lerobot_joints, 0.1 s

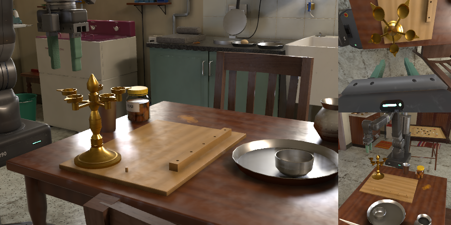R joints 7 26 72 0 82 -100, 544 -128 1022, 0 0 -100, 100 4 0, 54. Torso joints 357. Base. Camera 1293 -809 1181, -55 79 -27, 83 56 -2
{"j1.pos": 7.4, "j2.pos": 26.2, "j3.pos": 71.7, "j4.pos": 0.1, "j5.pos": 81.9, "j6.pos": -99.6, "grip.pos": 49, "t1.pos": 357.1, "forward.pos": 0.0, "left.pos": 0.0, "turn_left.pos": 0.0}

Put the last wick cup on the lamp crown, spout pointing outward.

{"j1.pos": 9.8, "j2.pos": 26.3, "j3.pos": 67.7, "j4.pos": 0.1, "j5.pos": 85.9, "j6.pos": -101.9, "grip.pos": 49, "t1.pos": 357.1, "forward.pos": 0.0, "left.pos": 0.0, "turn_left.pos": 0.0}
